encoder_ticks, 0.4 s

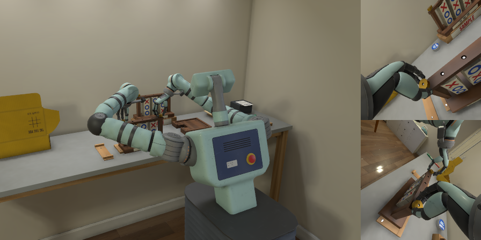R joints 106 24 -33 64 122 -111 9, 603 62 971, -1 1 -100, 5 100 1, 19, tips 13 25 104, 18 55 105, 3 57 106. L joints 110 85 -66 108 107 -98 88, 602 275 969, 0 1 -100, -99 -14 0, 27, tips 17 -20 104, 19 -62 106, 2 -59 104. Torso joints 93. Base. Camera -874 755 1526, 82 -46 -34, -48 -88 2
3252,2316,1675,2771,3436,783,2146,19,13,25,104,18,55,105,3,57,106,3298,3016,1303,3278,3270,933,3052,27,17,-20,104,19,-62,106,2,-59,104,93,0,0,2048

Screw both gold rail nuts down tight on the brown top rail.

3253,2315,1675,2768,3436,782,2145,21,13,23,104,18,56,105,3,58,106,3298,3016,1303,3278,3270,933,3051,33,13,-17,104,18,-62,106,3,-62,105,93,0,0,2048
